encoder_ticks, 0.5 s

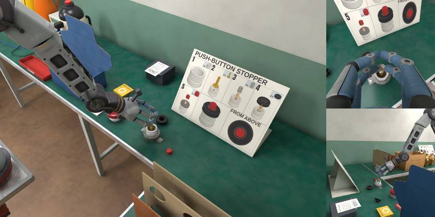R joints 28 29 129 0 -30 90, 837 -292 120, 69 -37 -62, -48 -88 0, 0, tips 18 -7 146, 18 6 146, -18 17 146, -18 -14 146. Torso joints 361. Base. Camera 336 -761 811, 56 46 -69, 64 -77 0
2371,2379,3521,2052,1706,3070,0,18,-7,146,18,6,146,-18,17,146,-18,-14,146,361,0,0,2048

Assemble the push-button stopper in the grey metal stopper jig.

2371,2392,3521,2052,1694,3070,1,18,-5,145,18,2,145,-18,13,145,-18,-9,145,361,0,0,2048
